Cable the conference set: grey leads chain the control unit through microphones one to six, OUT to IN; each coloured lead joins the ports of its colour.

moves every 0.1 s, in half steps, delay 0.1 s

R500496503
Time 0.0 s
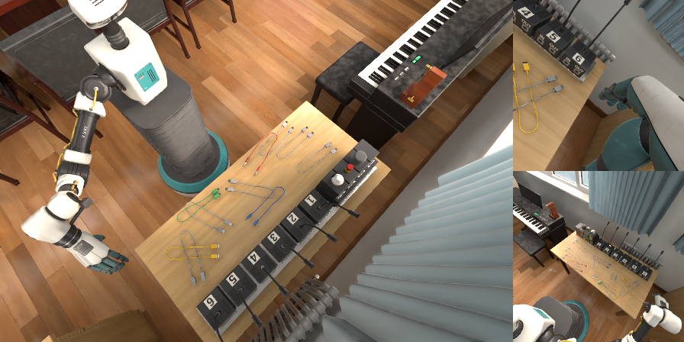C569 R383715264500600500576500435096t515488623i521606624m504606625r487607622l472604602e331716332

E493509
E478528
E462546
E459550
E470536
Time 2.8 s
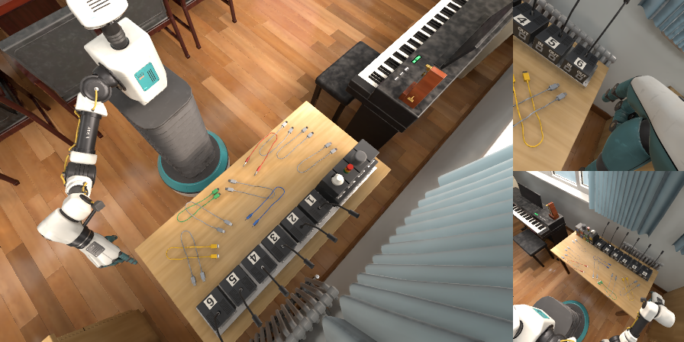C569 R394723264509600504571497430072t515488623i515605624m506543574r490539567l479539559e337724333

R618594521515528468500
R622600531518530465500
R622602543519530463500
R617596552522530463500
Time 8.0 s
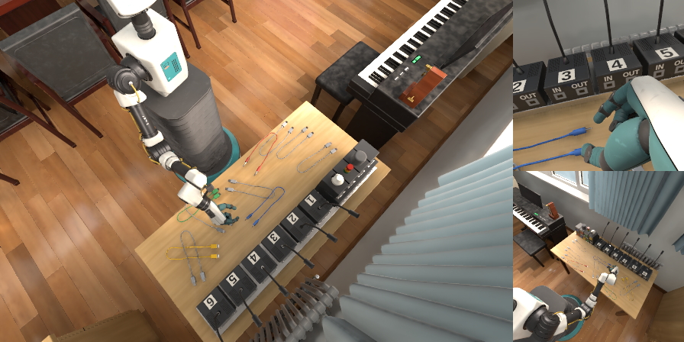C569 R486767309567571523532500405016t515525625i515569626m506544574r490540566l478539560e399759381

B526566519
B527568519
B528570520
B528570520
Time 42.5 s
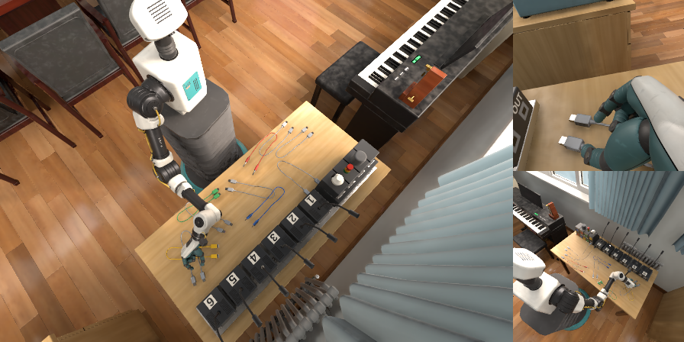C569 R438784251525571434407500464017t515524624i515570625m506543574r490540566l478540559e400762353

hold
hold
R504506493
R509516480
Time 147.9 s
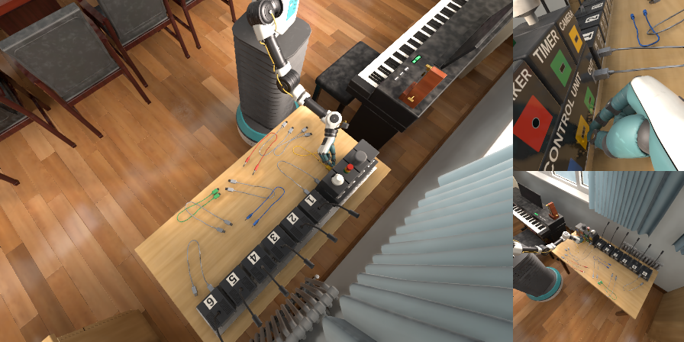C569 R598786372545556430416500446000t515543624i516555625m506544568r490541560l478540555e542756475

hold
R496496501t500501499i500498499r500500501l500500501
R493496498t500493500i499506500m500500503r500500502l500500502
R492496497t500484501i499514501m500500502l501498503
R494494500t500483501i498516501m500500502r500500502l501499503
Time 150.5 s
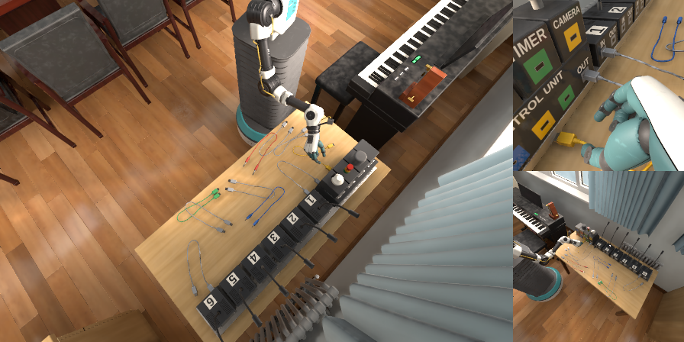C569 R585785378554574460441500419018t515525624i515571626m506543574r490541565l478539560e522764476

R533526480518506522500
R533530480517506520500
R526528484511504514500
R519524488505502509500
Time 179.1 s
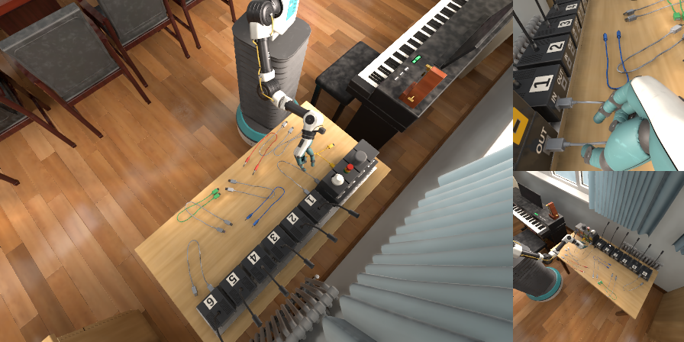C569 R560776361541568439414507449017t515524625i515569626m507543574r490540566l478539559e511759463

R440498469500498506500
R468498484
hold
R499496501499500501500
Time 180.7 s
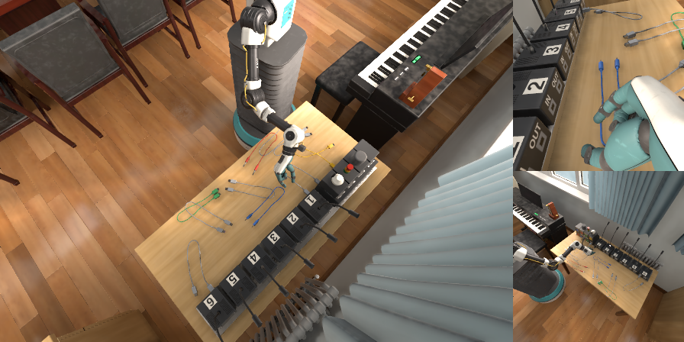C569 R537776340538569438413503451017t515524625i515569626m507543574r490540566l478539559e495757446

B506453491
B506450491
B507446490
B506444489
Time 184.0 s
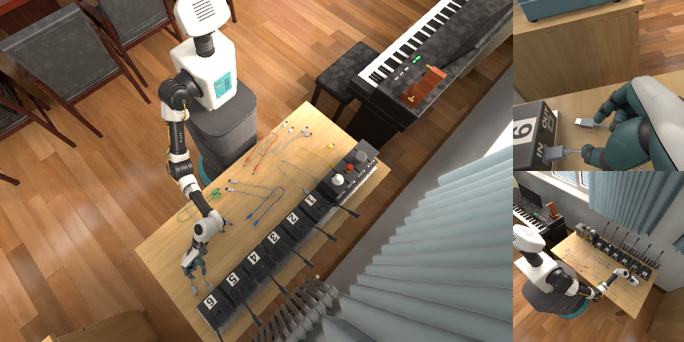C569 R442776242528569433407503465017t515524625i515569626m507543574r490540566l478539559e416757354

hold
R482502497
R463508490500498503500
R437520481501496506500
R425528478501496506500
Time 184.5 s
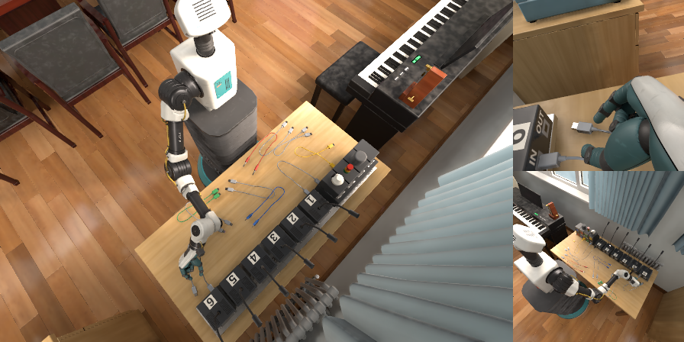C569 R436778240527570434407502463017t515524625i515569626m507543574r490540566l478539559e412756353

R436532483501496506500
R463524490
R487514498
hold
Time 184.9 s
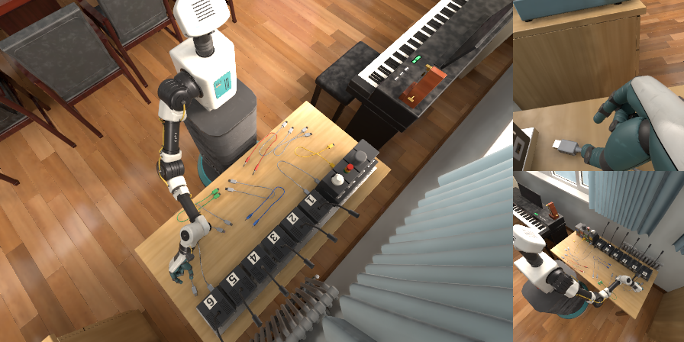C569 R427784237527571435408500462017t515524625i515569626m507543574r490540566l478539559e407754353

hold
hold
hold
R504502495
R509508487
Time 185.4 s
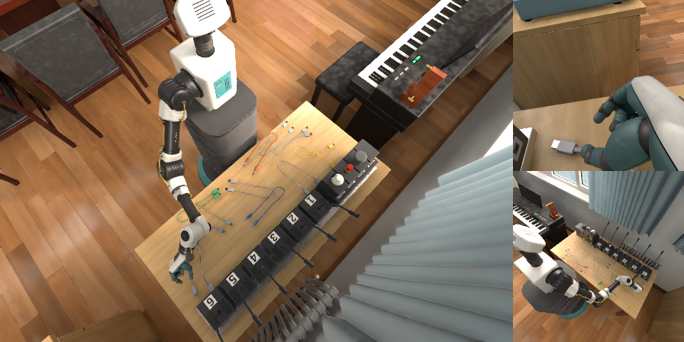C569 R427784237527571435408500462017t515524625i515569626m507543574r490540566l478539559e407754353

R516518477500498500500
R521524471
R522530466500496500500
R522532469
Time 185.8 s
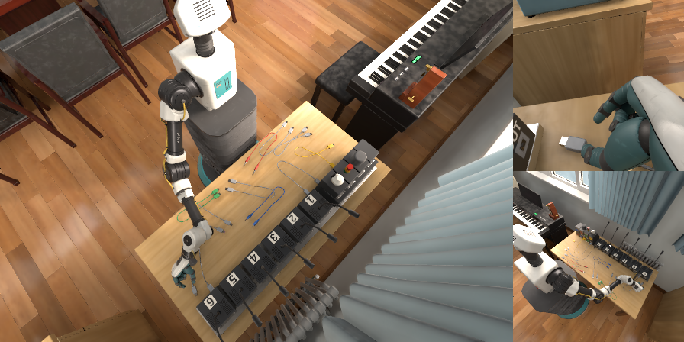C569 R431789231528571435408500461017t515524625i515569626m507543574r490540566l478539559e416753349

R516530477
R512526487
R506516495
R504510501
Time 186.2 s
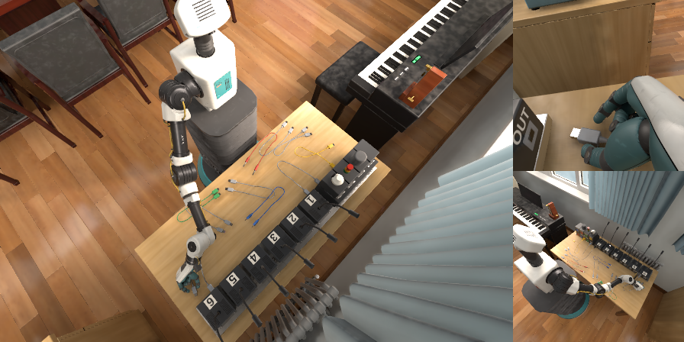C569 R434795227528571436408500460017t515524625i515569626m507543574r490540566l478539559e424752346

R500502503
hold
hold
Rt499506500i500494500
hold
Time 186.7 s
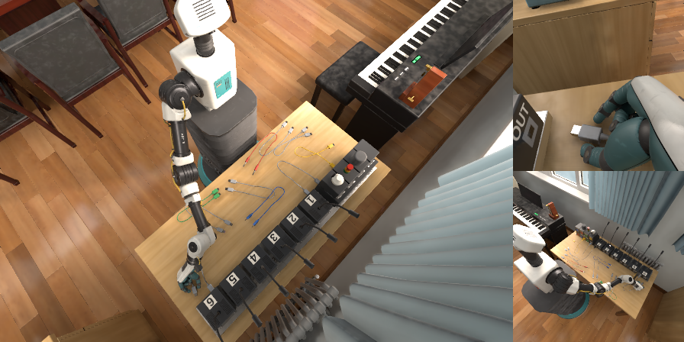C569 R434796227528571435408500460017t516525625i515569626m507543574r490540566l478539559e424751346

Rt499506500i500493500
Rt499506500i500493500
Rt499506499i501493499
Rt499504499i501494499
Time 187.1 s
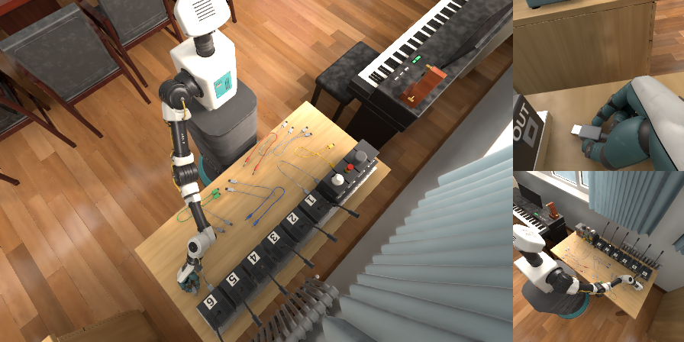C569 R434796227528571435408500460007t516531625i515562626m507544574r490540566l478539559e424751346

Rt500511496i502488496m500500499r500500499l501500499
Rt501520493i503480492m500500497r500500497l501500497
R500496503t502527489i505474488
R500482503m500500497r500500497l501500497
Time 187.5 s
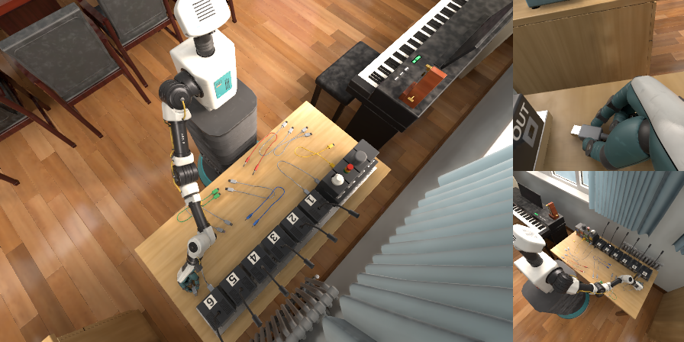C569 R434796227528571435408500460004t516532624i516559626m507544572r490540564l479539557e424751346

R503464507500498500500i505475489m500500497r500500497
R513436519500492500500t501519494i503481493m500500497l501501498
R526422539500484500500t500512497i502488496m500500497r500500497l500500498
R546428566500474500500m500500497l500500498
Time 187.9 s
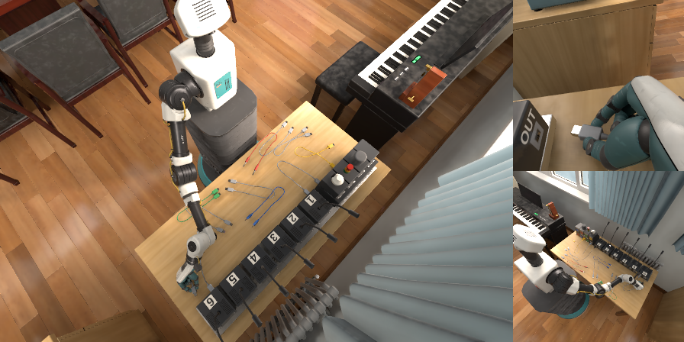C569 R435789229530571436410500457004t516532624i515560626m507544569r490540561l479540555e418753349

R560450588500466500500t501515495i503485494m500500497r500501497l500500498
R570480601500460500500t501518494i503483494m500500497l500501498
R573502597500460500500t502521492i503480492m500500497
R572522557500470500500t502523492i503478491m500501498r500501499l500501499
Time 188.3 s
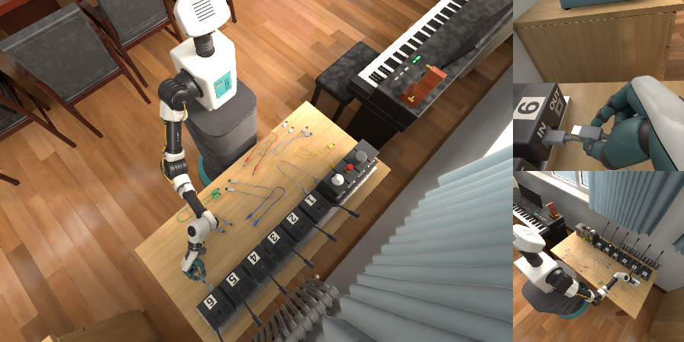C569 R447781245543571444421500439005t515532624i516560626m507544565r490541558l478540552e406758359

R569530511500482500500t503525490i505475489m500501498l500501499
R555524478t503523491i505476490r500501499l500501499
R537512473t502516495i503484494r500501499
R517502483t501512497i502487496r500501499
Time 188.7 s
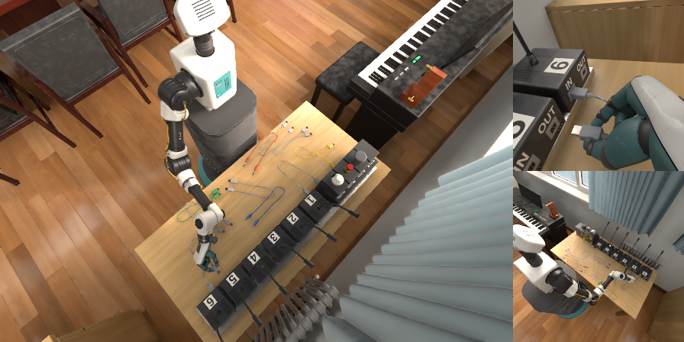C569 R459786248549571449428500430005t516533624i515560626m507545563r490542556l478542551e416761360

Rr499502499
hold
Rt501513496i502487496
hold
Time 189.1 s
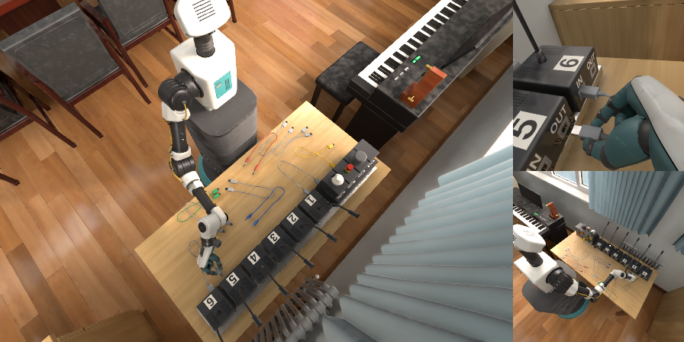C569 R460787246549571449428500430006t516532625i515560626m507545562r489543556l478542551e417761359

R500496503
hold
R503494502
R506494499498502503500
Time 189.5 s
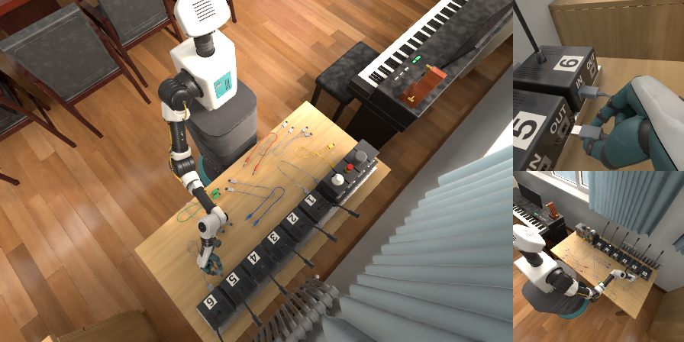C569 R460787246549571449428500430005t516532625i515560626m507545562r489543556l478542551e417761359

R511494495496504505500
R512494494495506506500
R512494494
R509496494
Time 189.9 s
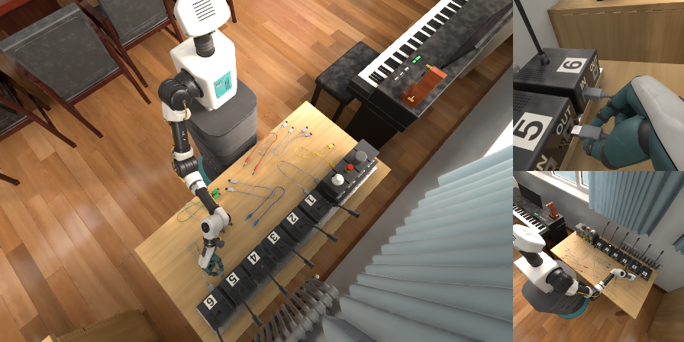C569 R462786245545572447426496432005t516532625i515560626m507545562r489543556l478542551e422761359

R506496495
R506496495
R506496499
R504496501t502513496i502486495
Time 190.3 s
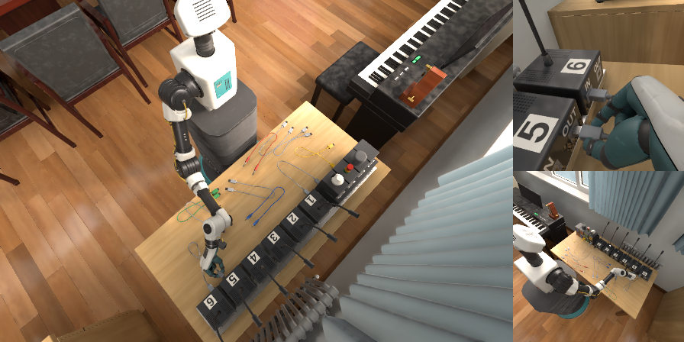C569 R463786243545572446426496433005t515533624i515560626m507545562r489543556l478542551e424760358

Rt503515495i503483494
Rt503518494i503481493
R503496500500500500500t503520493i504479492
Rt503523491i504477490
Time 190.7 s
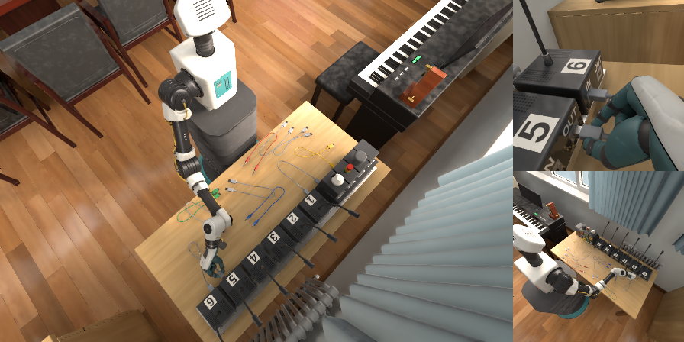C569 R463786243545572446426496433005t515533624i516560626m507545562r489543556l478542551e424760358

Rt504525490i505474488
Ri501473487
hold
R503496502i504474488
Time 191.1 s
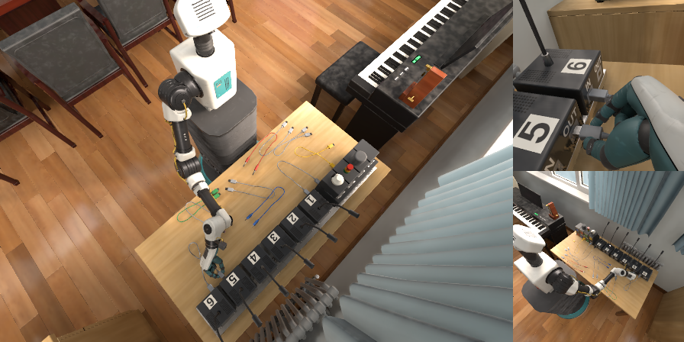C569 R463786243545572447426496433004t515533624i516559626m507545562r489543556l478542551e424760358

hold
R503496502501504498500t505526489i505474488
R503496502502508497500t505527489
R506496499504512495500
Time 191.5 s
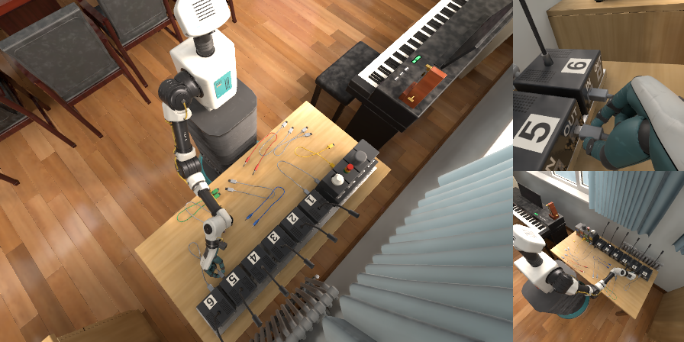C569 R463786244544572446425497434004t516533624i516559626m507545562r489543556l478542551e425760358

R507496497504512495500
R509494494504512495500
R510494493504512495500
R513494492504514495500
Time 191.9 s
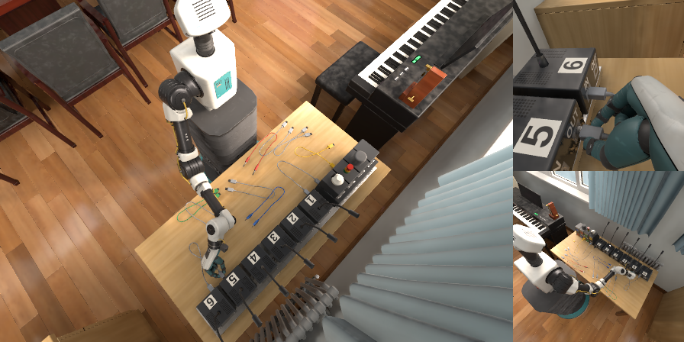C569 R464786243542572445420501440004t515533624i516559626m507545562r489543556l478542551e429759356

R516496492505514494500
R517496490505514494500
R517494487503514492500
R517494487502512494500
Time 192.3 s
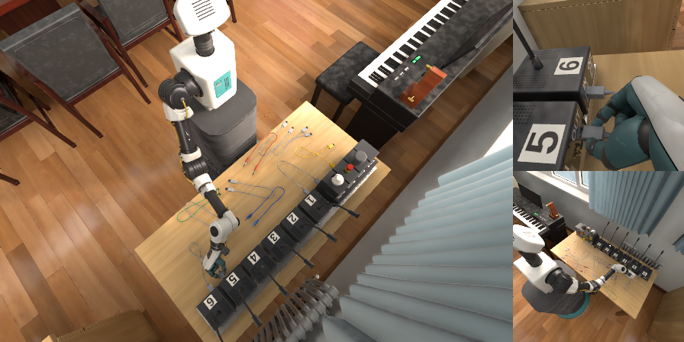C569 R465786242539572443415506448004t512534624i515560626m507545562r489543556l478542551e434758355

R515496489502510494500t510526490
R513496492501506496500
hold
hold
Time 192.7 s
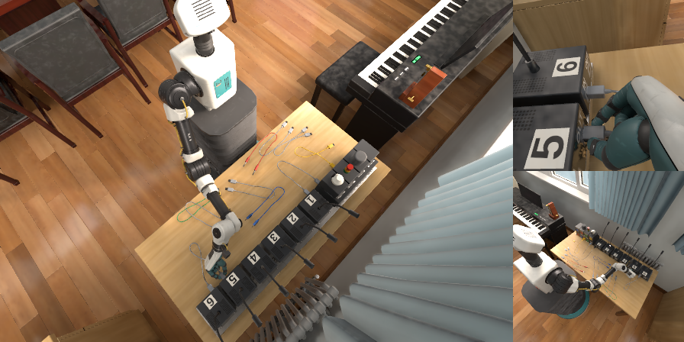C569 R466786242538572442412508453003t511535623i515561626m507545562r489543556l478542551e436757354

R515496489t512524490
R519496487
Rt507524490i506471487
R518494489
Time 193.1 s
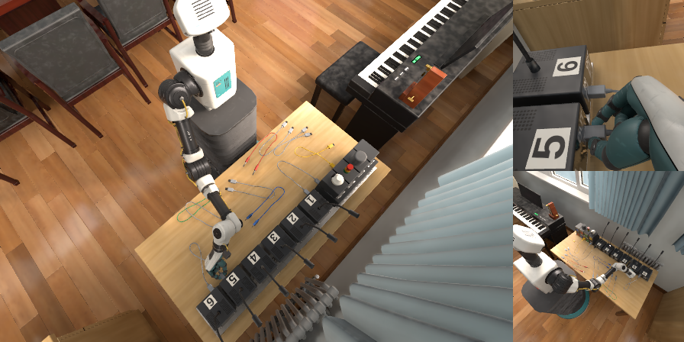C569 R466786241538573442412508453002t510536623i515562626m507545562r489543556l478542551e437756353

hold
hold
hold
R509496494498500499500t507517494i504477491
R502496497t502506499i501492498
